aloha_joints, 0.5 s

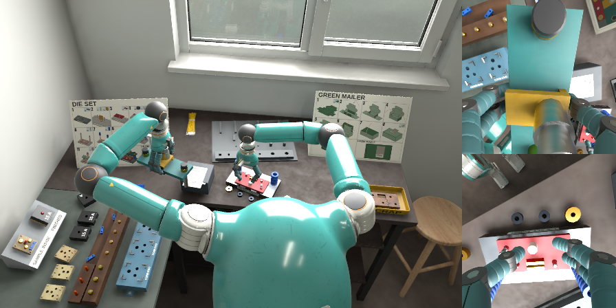R joints 113 35 -82 88 93 -84 24, 493 15 831, -2 -2 -100, 59 80 -3, 42, tips 0 -27 146, 12 26 147, -12 39 147. L joints 105 94 -61 110 -73 98 11, 454 333 990, 0 0 -100, 84 -54 1, 65, tips 0 41 145, 12 -41 146, -12 -41 146. Torso joints 395. Base. Camera -543 214 1979, 71 -9 -69, -12 -99 1
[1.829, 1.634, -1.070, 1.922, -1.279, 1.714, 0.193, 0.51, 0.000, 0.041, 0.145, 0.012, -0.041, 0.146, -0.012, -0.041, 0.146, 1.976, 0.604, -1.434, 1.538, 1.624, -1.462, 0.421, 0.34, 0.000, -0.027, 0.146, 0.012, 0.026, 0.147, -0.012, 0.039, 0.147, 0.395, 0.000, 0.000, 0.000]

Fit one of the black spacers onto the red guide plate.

[1.836, 1.634, -1.066, 1.920, -1.274, 1.722, 0.195, 0.40, 0.000, -0.006, 0.126, 0.012, -0.001, 0.135, -0.012, 0.000, 0.133, 1.929, 0.538, -1.458, 1.588, 1.542, -1.399, 0.487, 0.24, 0.000, -0.024, 0.146, 0.012, 0.022, 0.147, -0.012, 0.024, 0.147, 0.395, 0.000, 0.000, 0.000]
